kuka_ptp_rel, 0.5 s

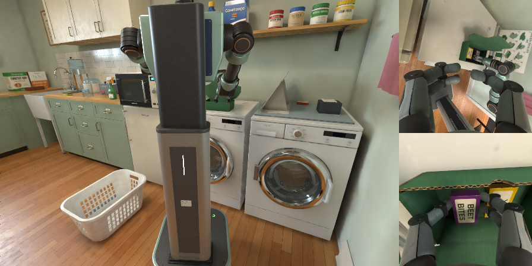R joints 38 -8 69 -10 -97 -67, 640 -189 890, 16 -6 -99, 35 94 0, 47, tips 0 -32 145, 12 32 147, -12 32 146. L joints 65 7 63 45 -111 105, 687 152 1179, 19 -61 -77, -12 -79 60, 16, tips 0 17 130, 12 -16 130, -12 -16 131. Torso joints 745. Base. Camera -808 -121 1195, 93 8 -35, 7 -100 -3

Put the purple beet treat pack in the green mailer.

R: PTP_REL {A1 -0.39, A2 0.16, A3 -1.70, A4 0.16, A5 2.06, A6 0.26}
R: GRIP(48.5)
R: SET_thumb({thumb_x 0.0, thumb_y -13.3, thumb_z 3.0})
R: SET_index({index_x 0.0, index_y 11.1, index_z 1.8})
R: SET_middle({middle_x 0.0, middle_y 11.1, middle_z 1.8})
L: PTP_REL {A1 0.03, A2 -0.01, A3 -0.06, A4 -0.02, A5 0.02, A6 -0.02}
L: GRIP(16.4)
